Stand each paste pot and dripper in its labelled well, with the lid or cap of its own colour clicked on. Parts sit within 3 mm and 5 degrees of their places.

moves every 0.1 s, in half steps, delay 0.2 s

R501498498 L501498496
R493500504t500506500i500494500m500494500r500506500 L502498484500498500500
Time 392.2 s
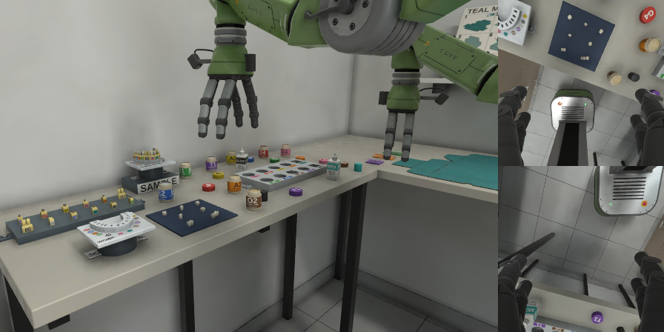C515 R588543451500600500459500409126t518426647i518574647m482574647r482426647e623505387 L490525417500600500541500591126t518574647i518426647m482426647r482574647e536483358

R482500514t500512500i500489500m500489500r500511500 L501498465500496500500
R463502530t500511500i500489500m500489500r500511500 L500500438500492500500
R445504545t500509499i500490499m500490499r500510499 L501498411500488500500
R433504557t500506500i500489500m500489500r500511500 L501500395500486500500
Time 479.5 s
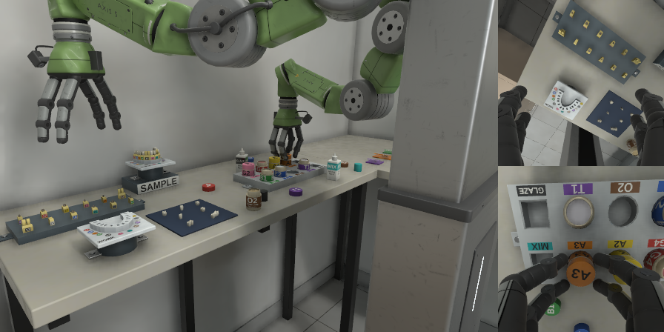C515 R530563523500600500430500429030t519477646i518523646m482523646r482477647e570515458 L424525405501600500523500597126t518574647i518426647m482426647r482574647e493486381

R502478499
R502462501t500502500i500498500m500497500r500503500
R497472505t500504500i500496500m500494500r500505500
R489492510i500496500r500505500
R486502513t500504500i500496500m500494500r500505500
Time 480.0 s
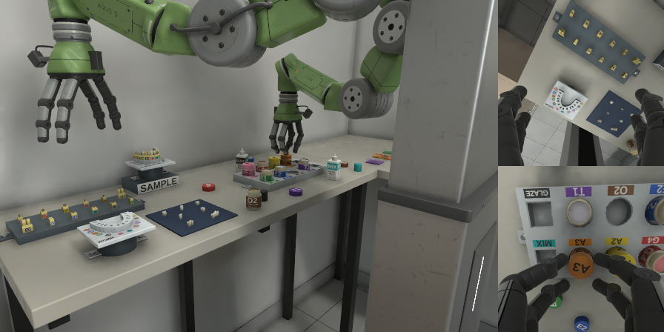C515 R530558523500600500429500429028t519478646i518522646m482521647r482478647e570514459 L424525405501600500523500597126t518574647i518426647m482426647r482574647e493486381

R488504513t500504500i500496500r500505500
R494504509t500504500i500496500r500504500
R498506501t499500500i500499500m500498499r500501499
R501514498t500503499i500494499m500493498r500506498
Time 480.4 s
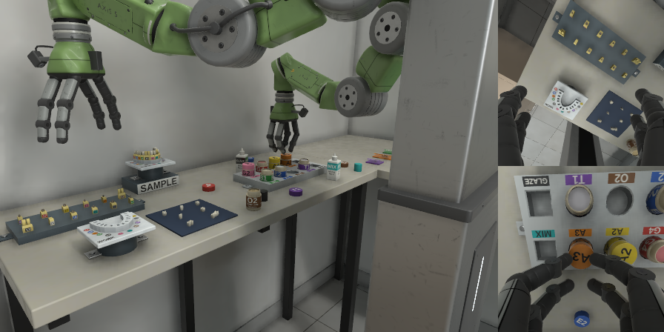C515 R527559526500600500429500429018t519483646i518517646m482515647r482484647e567513462 L424525405501600500523500597126t518574647i518426647m482426647r482574647e493486381

R501520498t500501500i500498500m500499500r500501500
R502524499t500502499i500497499m500497499r500503499
R503530497t500506498i500493498m500494498r500506498
R504530499t500507498i500492498m500493497r500508497
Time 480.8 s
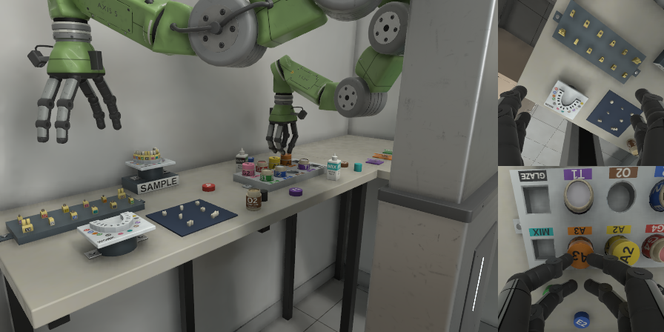C515 R526560526500600500429500429015t519483646i518514645m482511646r482487646e567513463 L424525405501600500523500597126t518574647i518426647m482426647r482574647e493486381

Rt500509498i500491498m500493497r500507497
Ri500492499m500495498r500505498
Rt499507498i500495499m500495497r500505498
hold
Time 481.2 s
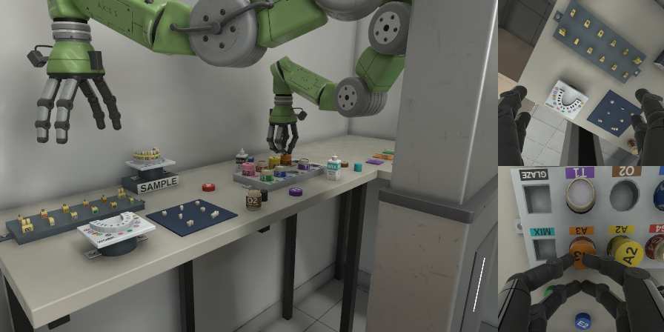C515 R527561527501600501429501429006t519486644i518508642m482506644r482493644e567513463 L424525405500600500523500597126t518574647i518426647m482426647r482574647e493486381

Rm500495498
R499522487
hold
hold
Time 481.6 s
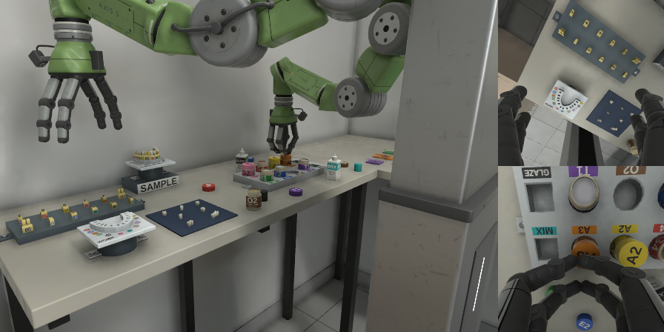C515 R527561527501600501430502429000t518489643i518504641m482506643r482493643e567513463 L424525405500600500523500597126t518574647i518426647m482426647r482574647e493486381

hold
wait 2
R499502487i500501501m500496498r500504498
R498484491t500500502i500506503m500502500r500499500
R496484509t501492502i500516504m500514502r500487502
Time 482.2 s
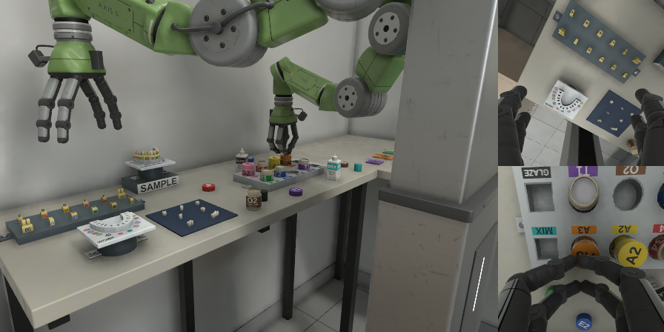C515 R527561527501600501430502429000t518488643i518504641m482506644r482493644e567514463 L424525405500600500523500597126t518574647i518426647m482426647r482574647e493486381

R496490532t501486502i500520504m500519503r500482503
R493496558t500488502
R489500580
R487504590
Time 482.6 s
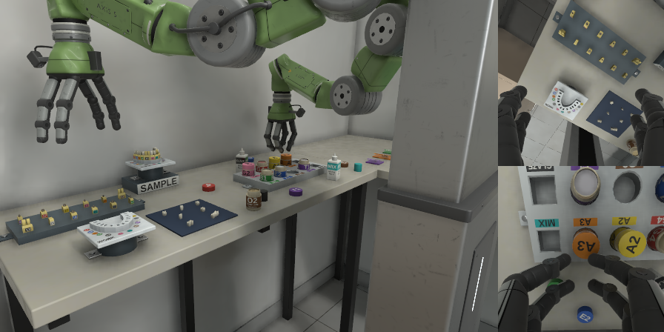C515 R525559531500600500430500429025t519478646i518519646m482519646r482481646e565512466 L423525405501600500523500597126t518574647i518426647m482426647r482574647e493486381

R488512584
R492524556
R498530524
R501518504
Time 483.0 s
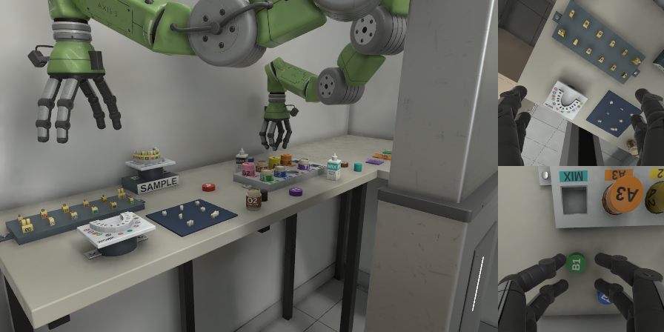C515 R523561549500600499430500429034t518475647i518525646m482525647r482475646e559507481 L424525405501600500523500597126t518574647i518426647m482426647r482574647e493486381

R501504498
hold
hold
R502514499
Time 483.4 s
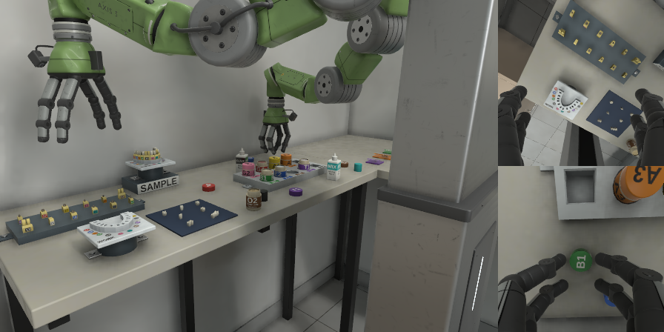C515 R522565551500600500429500429034t518475647i518525646m482525647r482475646e558507483 L424525405501600500523500597126t518574647i518426647m482426647r482574647e493486381

R503526497
R501534496
R501534496t500503500i500498500m500497500r500502500
R501522496t500509500i500493500m500492500r500508500
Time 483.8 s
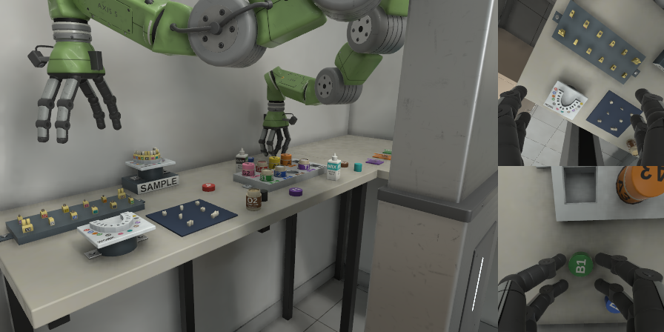C515 R522569551500600500429500429034t518475647i518525646m482525647r482475646e558507483 L424525405501600500523500597126t518574647i518426647m482426647r482574647e493486381

R502508499t500511500i500489500m500488500r500512500
R502502499t500502499i500497499m500497499r500503499
Rt500505498i500492498m500491497r500508497
R501500498t500507497i500490497m500489496r500510496
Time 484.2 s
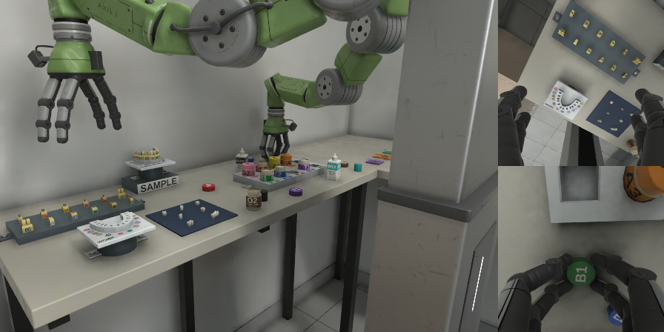C515 R522573551500600500430500429018t518484647i518518646m482517647r482483647e559508482 L424525405501600500523500597126t518574647i518426647m482426647r482574647e493486381

Rt500506498i500492498m500491497r500508497
Ri500494498r500507498
hold
R502496499
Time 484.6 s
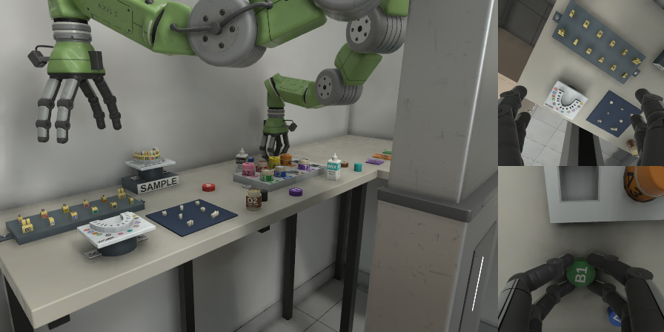C515 R522573551500600500430500429014t518485646i518515645m482515646r482484645e559508482 L424525405501600500523500597126t518574647i518426647m482426647r482574647e493486381

R502482499
R501462496
R498440483
R495428464
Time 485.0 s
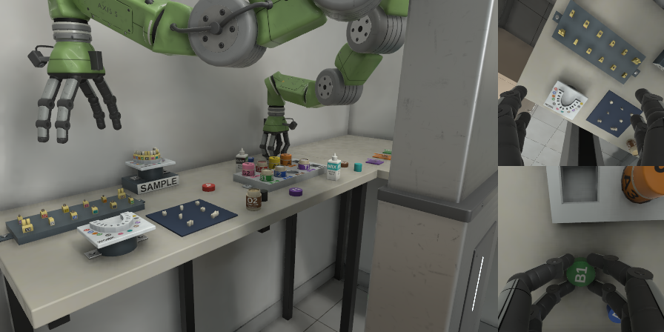C515 R523571551500600500429500429014t519485646i518515645m482515646r482484646e559508482 L424525405501600500523500597126t518574647i518426647m482426647r482574647e493486381

R492440438t500506498i500493497m500492497r500509497
R489462414i500491497m500490497r500510497
R486484403t500507497m500490496r500511496
R485496399
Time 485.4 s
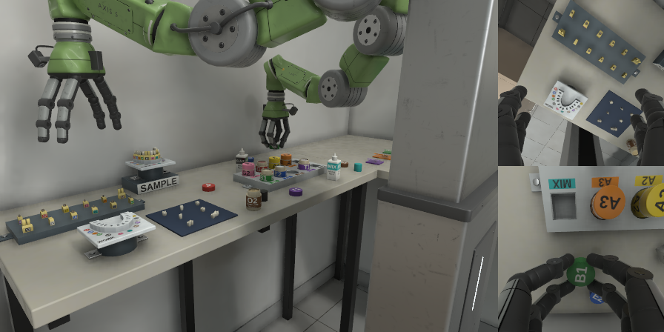C515 R521558541500600501429500429013t519485646i518515645m482515646r482485645e560509477 L424525405501600500523500597126t518574647i518426647m482426647r482574647e493486381

R485502399m500490496
R487504401t499506498i500491496
R487504399
R487502399
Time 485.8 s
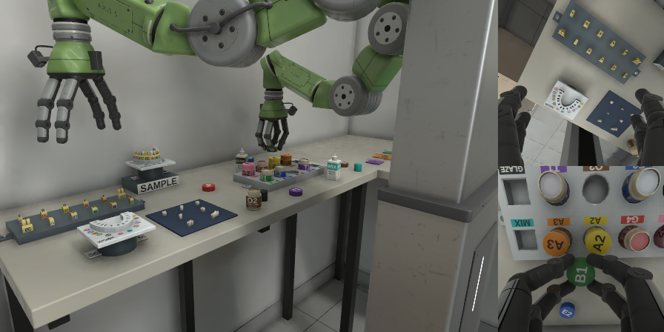C515 R518557520500600501429501429013t519486645i518514645m482515645r482485645e564513463 L424525405501600500523500597126t518574647i518426647m482426647r482574647e493486381

R487502399
R487502399
R488502404
R489504410
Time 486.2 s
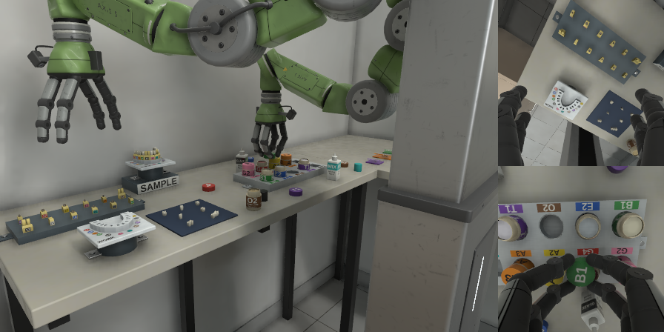C515 R514557498500600501429501429013t519485646i518514645m482515645r482485645e571515452 L424525405501600500523500597126t518574647i518426647m482426647r482574647e493486381

R490502429
R494502451
R498502475
Rt500504499i500496499m500494498r500506498
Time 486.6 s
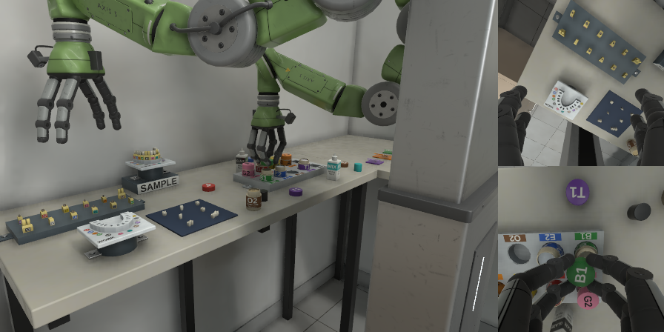C515 R512558481500600501429501429013t519485646i518514645m482515645r482485645e577516446 L424525405501600500523500597126t518574647i518426647m482426647r482574647e493486381

hold
R502498501
R502500501
R504506499
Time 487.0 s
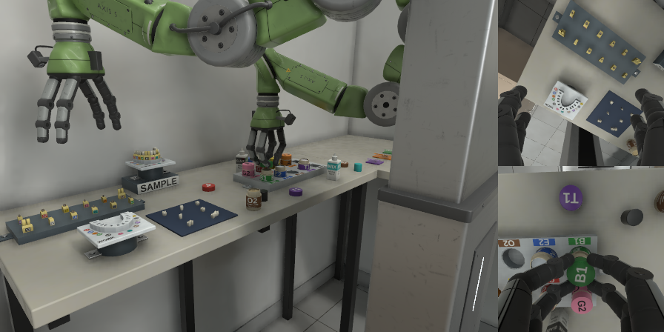C515 R511558479500600500429500429014t519485646i518515645m482515645r482485646e578516446 L424525405501600500523500597126t518574647i518426647m482426647r482574647e493486381

R504512499
R504518501
R502522501
R502516501
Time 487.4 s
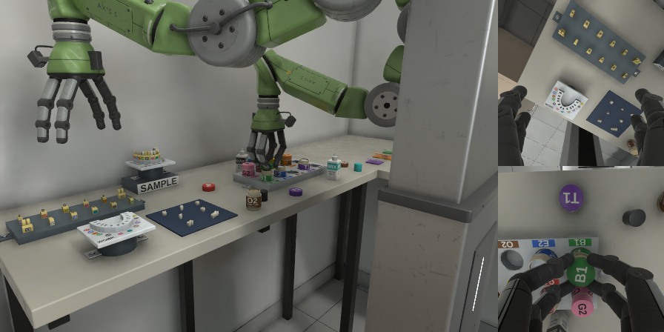C515 R512560479500600500429500429014t519485646i518515645m482515645r482485646e579516446 L424525405501600500523500597126t518574647i518426647m482426647r482574647e493486381

R502506499t499503499m501496499r501505499
R502500499t500501500i500498500m500499500r500502500
Rt500499500i500501500m500501500r500499500
Rt500499500i500501500
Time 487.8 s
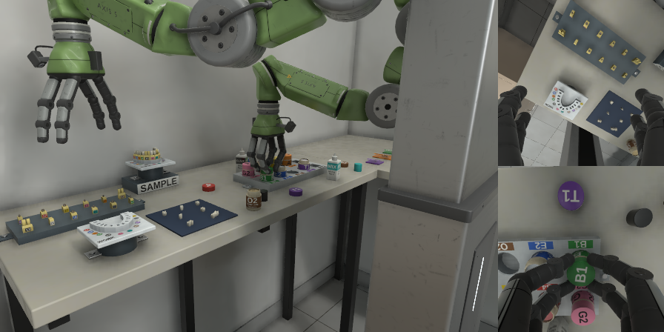C515 R512563479500600500429500429014t519485646i518515645m482515646r482484646e579517445 L424525405501600500523500597126t518574647i518426647m482426647r482574647e493486381

Rt500498500i500502500m500502500r500498500
Rt500497500i500503500m500502500r500498500
Rt500494500i500505500m500505500r500495500
Ri500507500m500506500r500495500
Ri500504500
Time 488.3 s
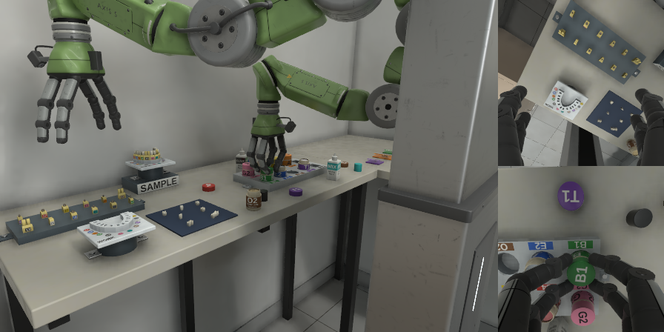C515 R512563479500600500430500429019t519483646i518517646m482517646r482482646e579517445 L424525405501600500523500597126t518574647i518426647m482426647r482574647e493486381

hold
Ri500500501m500501501
hold
hold
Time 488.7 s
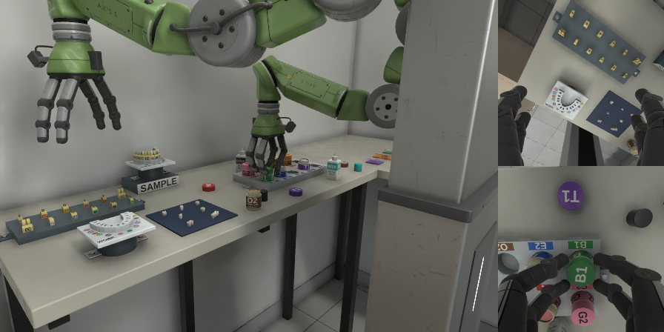C515 R512563479500600500430500429030t519478646i518523646m482523646r482477646e579517445 L424525405501600500523500597126t518574647i518426647m482426647r482574647e493486381

R502480501
R500462500t500502501i500497500m500497500r500502501
R495472505t500504501i500495500m500494500r500504501
R491492510t500505500i500495500r500504500
R488502513t500506500i500495500m500494500r500506500
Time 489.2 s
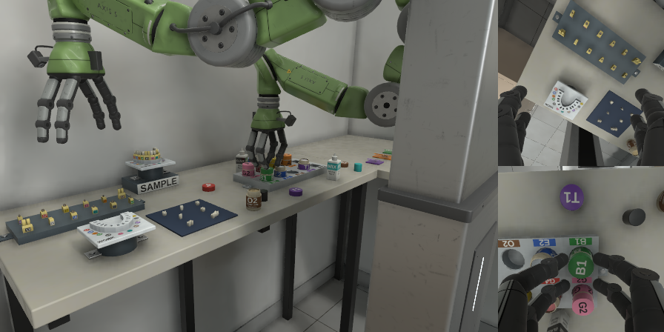C515 R512558479500600500429500429027t519479647i518522647m482522647r482478647e578516446 L424525405501600500523500597126t518574647i518426647m482426647r482574647e493486381

R489504511t500503500i500498500m500498500r500503500
R494504507t500504499i500494498m500494498r500506498
R499506504t500502500i500497500m500497500r500502500
R502514501t500503499i500496499m500496499r500504499
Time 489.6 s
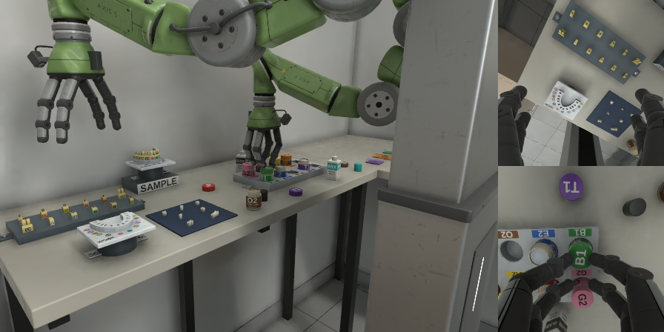C515 R509559482500600500430500429017t519484647i518517647m482516647r482483647e575516447 L424525405501600500523500597126t518574647i518426647m482426647r482574647e493486381

R502522499t500506498i500493498m500492498r500508498
R502524499t499500500i500500501m500501500r500500501
R502528499i500503502r500498501
R504528499t499495503i500505503
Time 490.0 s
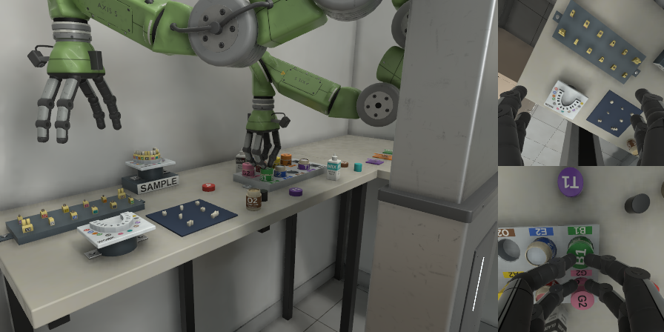C515 R508560483500600500429500429005t519490645i518510644m482510645r482489645e575516448 L424525405501600500523500597126t518574647i518426647m482426647r482574647e493486381

Ri500506504m500502501
Rt500497502i500502502m500497499r500504499
Rt500501501i500497500m500491497r500509497
R504524499t500502500i500495499m500489496r500511496
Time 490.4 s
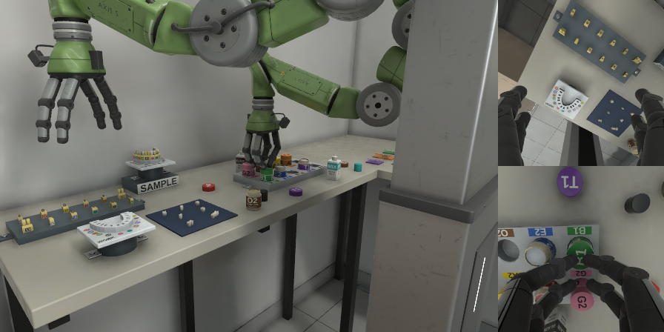C515 R508561482500600500429500429005t519489644i518510644m482514646r482486647e574516448 L424525405500600500523500597126t518574647i518426647m482426647r482574647e493486381

R506506500t500501501i500498500m500495498r500505498
R504488499t500497502i500504502m500505501r500495501
R494472498t500493503i500509503m500510502r500490502
R481466493i500509502m500509502
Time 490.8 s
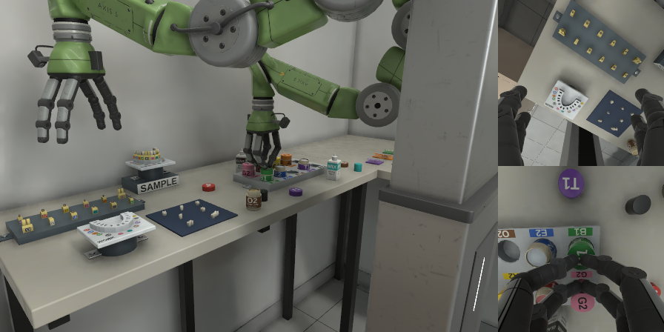C515 R509561482501600500430501429001t519490644i518507644m482507644r482493644e574516448 L424525405501600500523500597126t518574647i518426647m482426647r482574647e493486381

R453486481m500506502
R426510474t500497500i500504501m500504501r500496501
R410522474t500492500i500508500m500508500r500491500
R405524475t500492500i500508500m500508500r500491500
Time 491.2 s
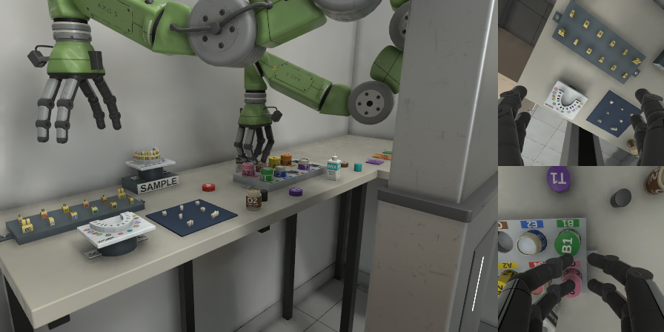C515 R501557480500600500430500429017t519484647i518516646m482516646r482484646e570515450 L424525405500600500523500597126t518574647i518426647m482426647r482574647e493486381

R406524473i500507500
R413524475
R433518478
R457510484m500501500
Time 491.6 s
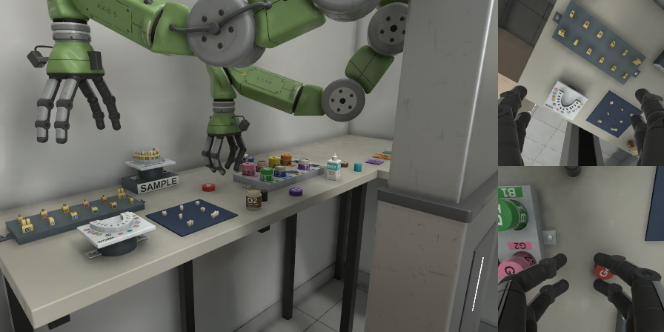C515 R481562475501600500430501429033t519476647i518524646m482524646r482476646e555514453 L423525405501600500523500597126t518574647i518426647m482426647r482574647e493486381

R479504492
hold
hold
hold
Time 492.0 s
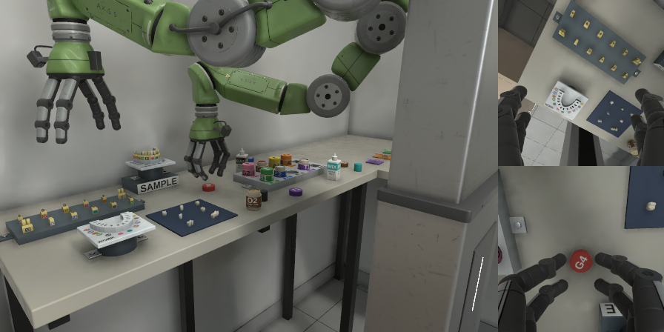C515 R472565472501600500429501429034t519475647i518525646m482525647r482475646e546512454 L424525405501600500523500597126t518574647i518426647m482426647r482574647e493486381

hold
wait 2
R504500501
hold
hold
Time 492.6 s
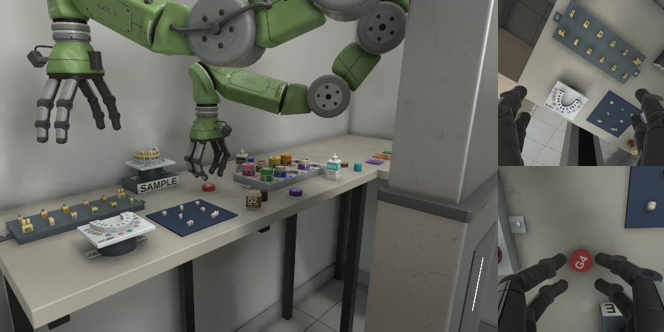C515 R472565472500600500430500429034t519475647i518525646m482525647r482475646e546512454 L424525405501600500523500597126t518574647i518426647m482426647r482574647e493486381

hold
R502512499
R501526498
R502534499
